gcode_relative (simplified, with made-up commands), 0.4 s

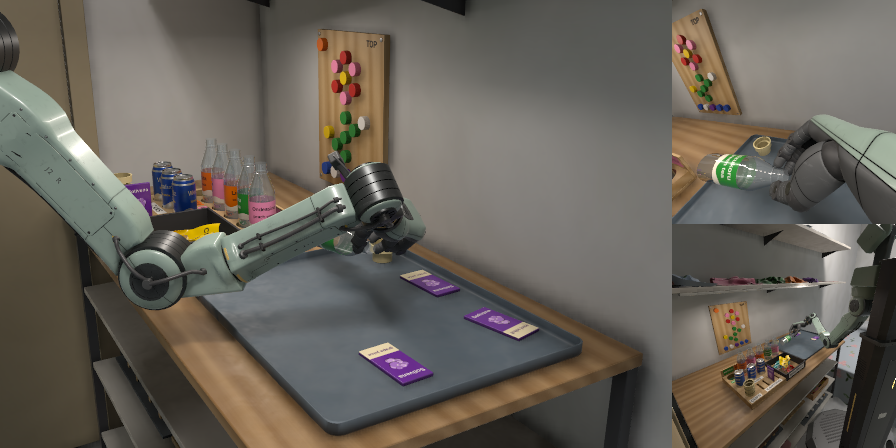R 636 230 97, -43 54 -73, 77 64 2, 19, tips 19 34 149, 31 72 150, 8 72 150, -13 50 69. Base. Camera 684 -979 523, -9 95 -31, 100 9 0

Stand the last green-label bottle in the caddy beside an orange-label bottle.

G91 G1 X-70.2 Y22.5 Z56.6 A-1.9 B-6.1 C7.2 S3.2
M100 (thumb) 0.7 2.3 -1.6
M100 (index) -0.6 -1.0 0.1
M100 (middle) 0.4 -1.4 -0.2
M100 (ring) 0.0 1.2 -1.2
